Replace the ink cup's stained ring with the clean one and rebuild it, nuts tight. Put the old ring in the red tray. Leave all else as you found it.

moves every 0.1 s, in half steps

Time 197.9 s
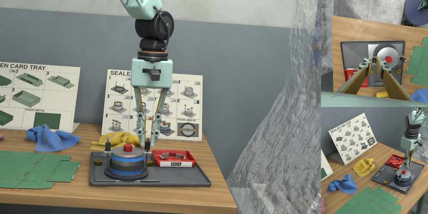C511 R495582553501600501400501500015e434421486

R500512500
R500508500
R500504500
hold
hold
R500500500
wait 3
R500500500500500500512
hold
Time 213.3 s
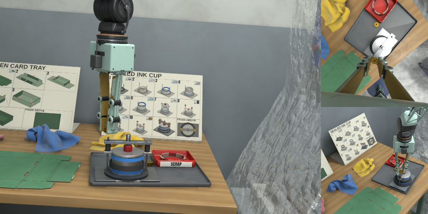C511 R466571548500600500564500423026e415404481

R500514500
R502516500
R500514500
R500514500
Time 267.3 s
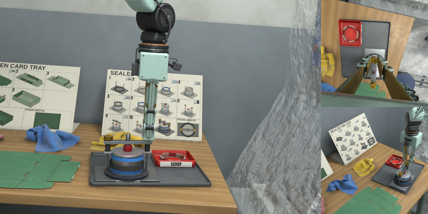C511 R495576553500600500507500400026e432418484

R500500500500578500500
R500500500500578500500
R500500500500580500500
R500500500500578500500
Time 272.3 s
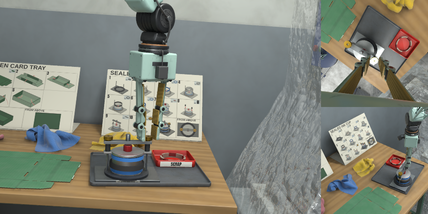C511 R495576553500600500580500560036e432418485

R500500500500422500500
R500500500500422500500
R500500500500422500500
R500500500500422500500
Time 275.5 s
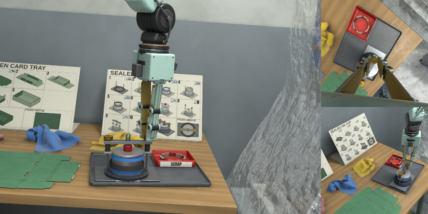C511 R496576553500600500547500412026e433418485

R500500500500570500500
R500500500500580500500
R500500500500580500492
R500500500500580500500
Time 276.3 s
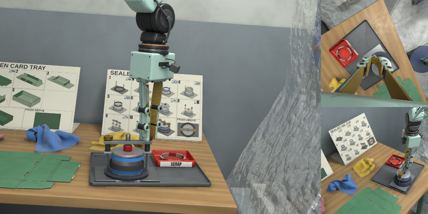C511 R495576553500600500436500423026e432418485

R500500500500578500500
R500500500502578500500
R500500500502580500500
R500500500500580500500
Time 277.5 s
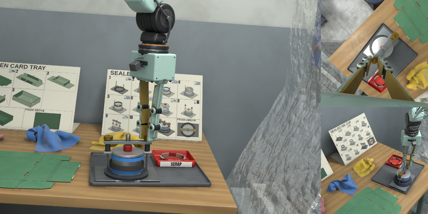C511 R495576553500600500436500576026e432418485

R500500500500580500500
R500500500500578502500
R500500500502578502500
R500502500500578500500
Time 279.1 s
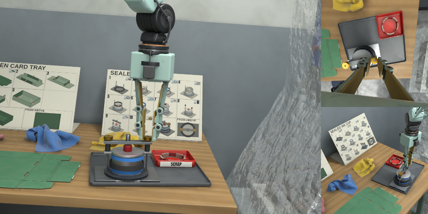C511 R496576553500600500597500476026e433419485

R500502500500560500500
R500500500500528500500
hold
hold
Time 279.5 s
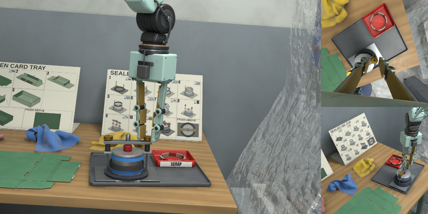C511 R496576553500600500587500450036e433419485

R500500500500500500500
hold
hold
R500500500500478500500
R500500500500444500500
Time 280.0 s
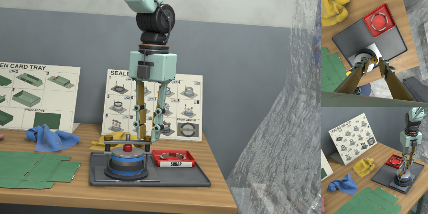C511 R496576553500600500588500452036e433419485

R500500500500424500500
R500500500500420500500
R500500500500420500500
R500500500500420500500
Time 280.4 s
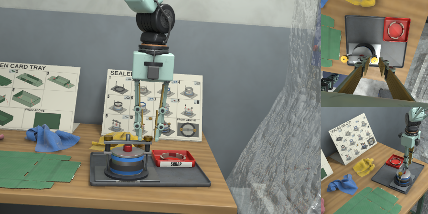C511 R495576553500600500599500514036e433419485

R500500500500420500500
R500500500500420500500
R500500500500420500500
R500500500500420500500
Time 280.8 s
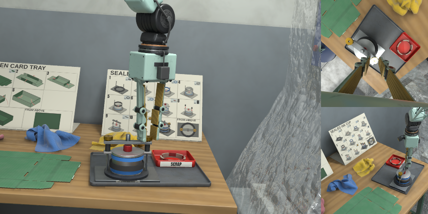C511 R495577553500600500572500569036e433419485

R500500500500420500500
R500500500500420500500
R500500500500420500500
R500500500500420500500
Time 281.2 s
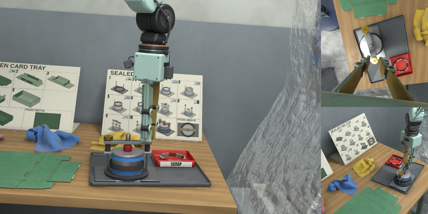C511 R495577553500600500518500598036e433418485

R500500500500420500500
R500500500500420500500
R500500500500420500500
R500500500500420500500
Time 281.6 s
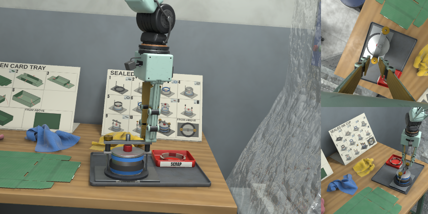C511 R495576553500600500457500591036e433419485

R500500500500420500500
R500500500500422498500
R500500500500422498500
R500500500500420500500
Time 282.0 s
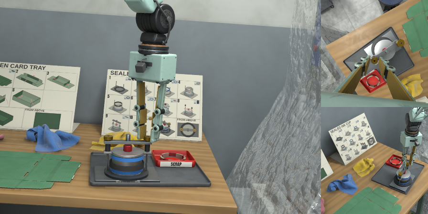C511 R495577553500600501417500556036e433418484

R500500500498420500500
R500500500498420500500
R500500502500420500500
R500502500500420500500
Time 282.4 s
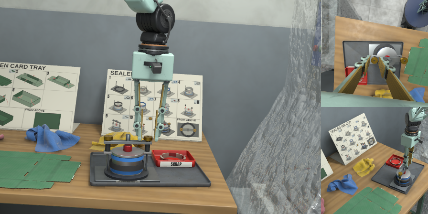C511 R495576553500600500401500489036e433419485

R500500500500420500500
R500500500500420500500
R500500500500420500500
R500500500500420500500
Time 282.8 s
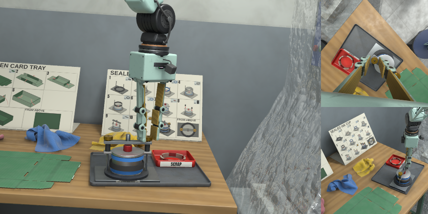C511 R496577553500600500421500439036e433419485

R500500500500420500500
R500500500500422500500
R500500500500420500500
R500500500500426500484
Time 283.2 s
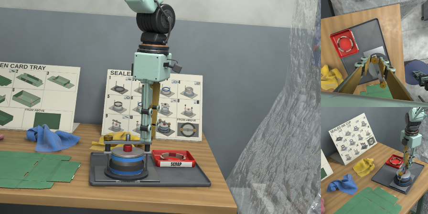C511 R495577553500600500478500402036e433419485

R500500500500452500500
R500500500500488500500
R500500500500532500500
R500500500500564500500
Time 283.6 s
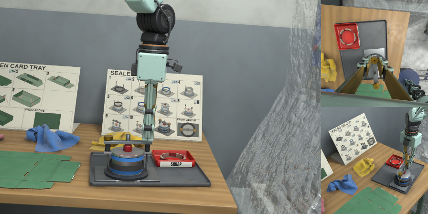C511 R495577553500600500495500400026e433419485

R500500500502578500500
R500500500502582500492
R500500500500582500500
R500500500500580500500
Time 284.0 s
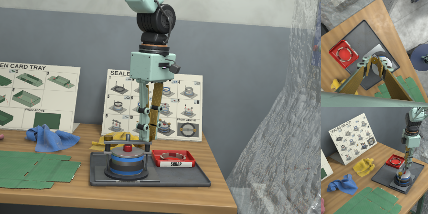C511 R496577553500600500439500420025e433419485

R500500500500580500500
R500500500500580500500
R500500500500580500500
R500500500500580500500
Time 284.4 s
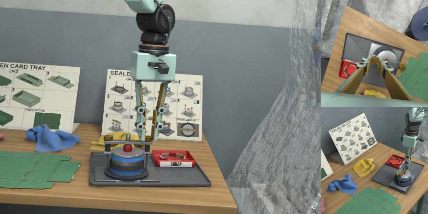C511 R496577553500600500402500478025e433419485

R500500500500580500500
R500500500500580500500
R500500500500580500500
R500500500500580500500
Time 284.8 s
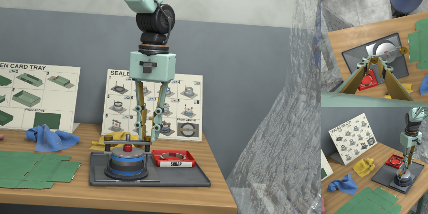C511 R496577553500600500405500531025e433419485

R500500500500580500500
R500500500500580500500
R500500500500580500500
R500500500500580500500
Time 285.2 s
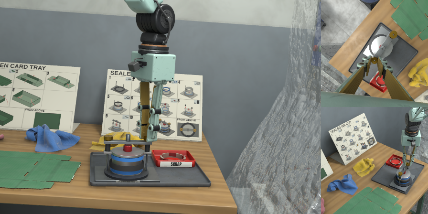C511 R496577553500600500447500585025e433419485

R500500500500580500500
R500500500500580500500
R500500500502580500500
R500500500502580500500
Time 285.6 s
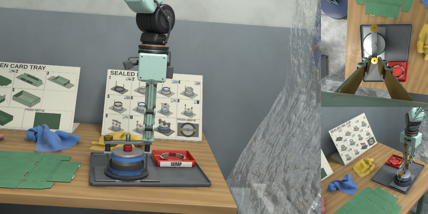C511 R496577553500600500499500600025e433419485

R500500500500580500500
R500500500500580500500
R500500500502582500500
R500500500502580500500
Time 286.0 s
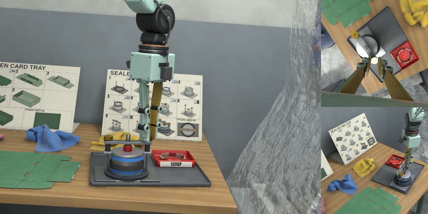C511 R496577553500600500564500577025e433419485

R500500500500580500500
R500500500500580500500
R500500500500580500500
R500500500500580500500
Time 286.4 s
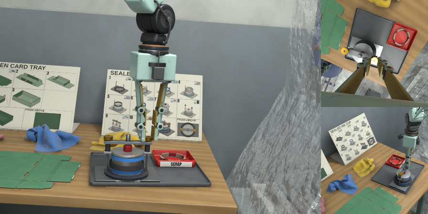C511 R496577553500600500597500526025e433419485

R500500500500580500500
R500500500500580500500
R500500500500582500500
R500500500502566500510
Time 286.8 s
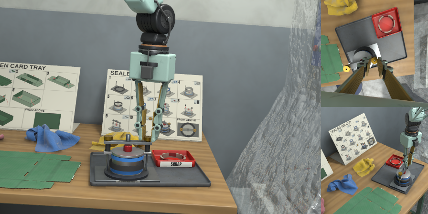C511 R496577553500600500596500472025e433419485

R500500500500534500500
R500500500500510500500
R500502502500502500500
hold
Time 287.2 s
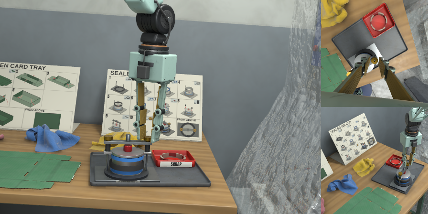C511 R495577553500600500587500450036e433419485

R500500500
hold
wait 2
R500500500500466500500
R500500500500432500500
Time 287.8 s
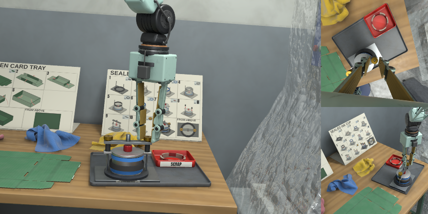C511 R495577553500600500591500459036e433419485

R500500500500420500500
R500500500500420500500
R500500500500422500500
R500500500500422500500
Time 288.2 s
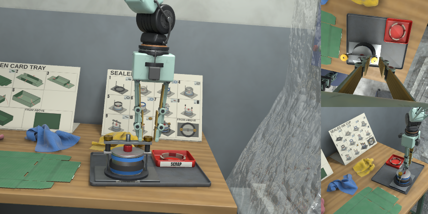C511 R496577553500600500598500519036e433419485

R500500500500422500500
R500500500500422500500
R500500500500422500500
R500500500500422500500
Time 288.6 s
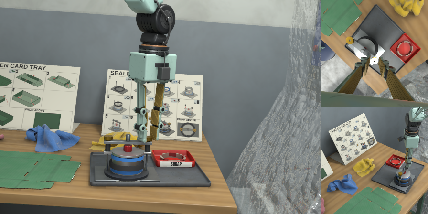C511 R495577553500600500570500572036e433419485

R500500500500422500500
R500500500500422500500
R500500500500422500500
R500500500500422500500
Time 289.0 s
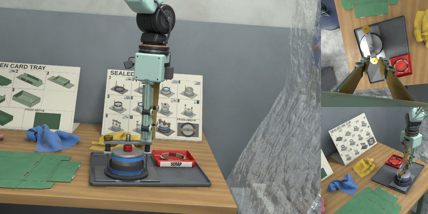C511 R495577553500600500516500599036e433419485

R500500500500422500500
R500500500500422498500
R500500500500422498500
R500500500500420500500
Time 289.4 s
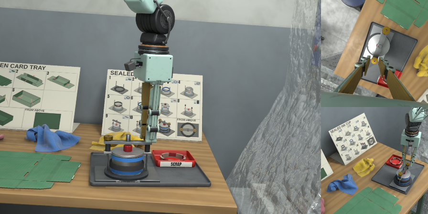C511 R495577553500600501457500590036e433418485

R500500500500422500500
R500500500500422500500
R500500500498422500500
R500500500498422500500
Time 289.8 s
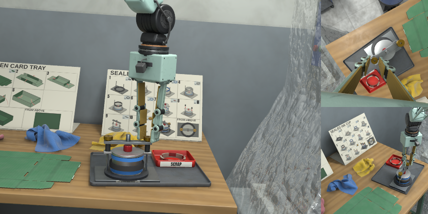C511 R496577553500600500413500549036e433419485

R500500500500422500500
R500500500500422500500
R500500500500422500500
R500500500500422500500
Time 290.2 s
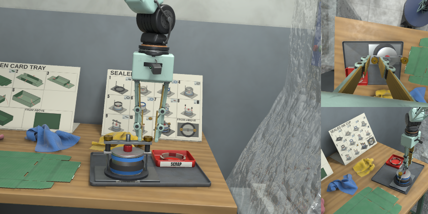C511 R495577553500600500400500491036e433419485

R500500500500422500500
R500502500500422500500
R500500500500422500500
R500498500500422500500
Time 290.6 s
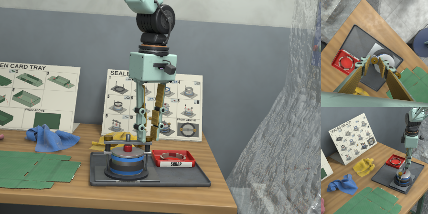C511 R495577553500600500419500441036e433419485

R500500500500422500500
R500500500500420500500
R500500500500420500500
R500500500500422500500
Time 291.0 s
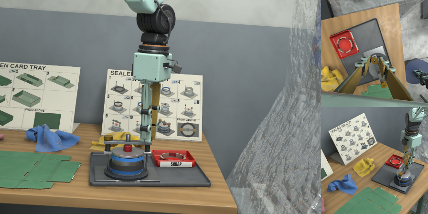C511 R496577553500600500475500403036e433419485

R500500500500422500500
R500500500500422500500
R500500500500422500500
R500500500500434500478
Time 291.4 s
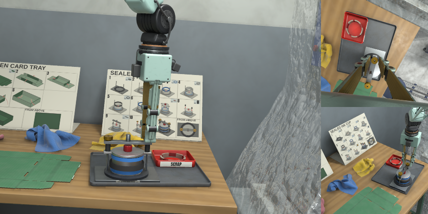C511 R496577553500600500535500406036e433419485

R500500500500464500500
R500500500500500500500
R500500500500542500500
R500500500502570500500
